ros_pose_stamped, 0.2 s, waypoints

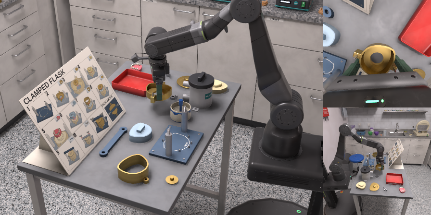R 561 -38 85, 0 0 -100, 36 -93 0, 97. Camera 141 1516 1063, 21 -81 -55, -97 -25 -1
pose: {position: {x: 0.5613, y: -0.0377, z: 0.0850}, orientation: {x: 0.983, y: 0.183, z: 0.000, w: 0.001}}
gripper: {position: 0.0967}

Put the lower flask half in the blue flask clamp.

pose: {position: {x: 0.5515, y: -0.0214, z: 0.1155}, orientation: {x: 0.965, y: 0.262, z: -0.001, w: 0.001}}
gripper: {position: 0.0860}
